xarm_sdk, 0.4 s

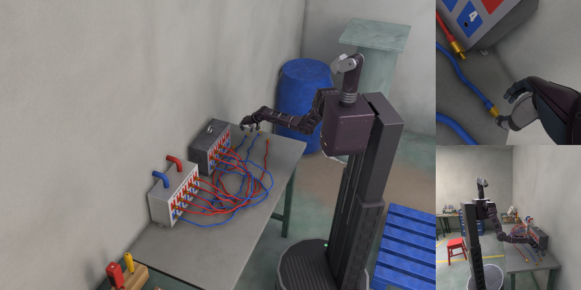R 354 -592 49, -9 -27 -96, 87 -49 6, 33, tips 13 17 104, 20 62 105, 5 62 105, -8 34 55, -18 33 50. Base. Camera 683 1366 1508, -6 -78 -62, -99 10 -3
arm.set_servo_cartesian([354.4, -592.3, 48.7, 176.6, 16.1, 59.9])
arm.set_gripper_position(350)
arm.move_thumb(13.0, 16.7, 104.4)
arm.move_index(19.9, 62.4, 105.1)
arm.move_middle(4.8, 62.5, 105.3)
arm.move_ring(-8.3, 33.6, 55.4)
arm.move_little(-18.2, 32.5, 49.5)
base.move(0.0, 0.0, 0.0)

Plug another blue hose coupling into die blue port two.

arm.set_servo_cartesian([357.3, -587.1, 39.6, 176.3, 17.3, 58.6])
arm.set_gripper_position(356)
arm.move_thumb(13.8, 16.6, 104.8)
arm.move_index(20.0, 62.8, 104.9)
arm.move_middle(4.9, 63.0, 105.4)
arm.move_ring(-8.3, 33.7, 56.0)
arm.move_little(-17.6, 33.3, 49.0)
